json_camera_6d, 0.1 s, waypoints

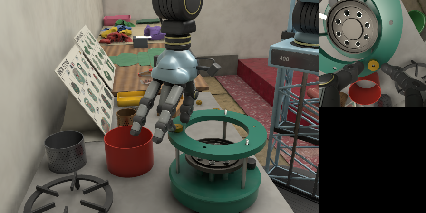R 45 31 765, 3 93 37, -59 32 -75, 35, tips 0 -31 176, 30 124 157, 0 28 178, -30 124 157. Base. Camera 540, -3 -92 -39
{"arm": {"position": [0.045, 0.031, 0.765], "rotation": [0.809, 0.200, -0.553, -0.587, 0.315, -0.745], "gripper": 0.035, "thumb": [0.000, -0.031, 0.176], "index": [0.030, 0.124, 0.157], "middle": [0.000, 0.028, 0.178], "ring": [-0.030, 0.124, 0.157]}, "base": [0.000, 0.000, 0.000]}

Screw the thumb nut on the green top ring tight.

{"arm": {"position": [0.044, 0.031, 0.765], "rotation": [0.999, -0.024, -0.034, -0.022, 0.376, -0.927], "gripper": 0.035, "thumb": [0.000, -0.031, 0.176], "index": [0.030, 0.124, 0.157], "middle": [0.000, 0.028, 0.178], "ring": [-0.030, 0.124, 0.158]}, "base": [0.000, 0.000, 0.000]}
